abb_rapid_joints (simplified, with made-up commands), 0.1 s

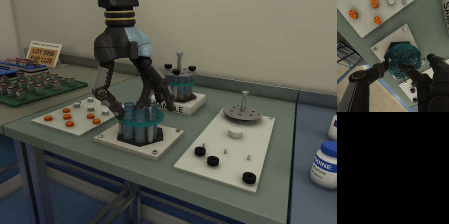R joints -11 96 -42 121 130 54 -77, 390 -266 85, 4 -5 -100, 66 -75 7, 21, tips 0 -22 176, 30 95 176, 0 22 178, -30 94 176. Torso joints 954. Camera -119 -462 295, 91 18 -37, 21 -98 4
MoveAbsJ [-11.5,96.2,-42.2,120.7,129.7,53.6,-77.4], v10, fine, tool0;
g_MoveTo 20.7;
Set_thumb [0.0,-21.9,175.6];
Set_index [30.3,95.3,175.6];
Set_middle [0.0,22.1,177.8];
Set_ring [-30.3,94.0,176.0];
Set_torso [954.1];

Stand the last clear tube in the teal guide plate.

g_MoveTo 21.2;
Set_thumb [0.0,-22.4,175.3];
Set_index [30.3,95.3,175.5];
Set_middle [0.0,21.9,177.3];
Set_ring [-30.3,94.1,175.9];
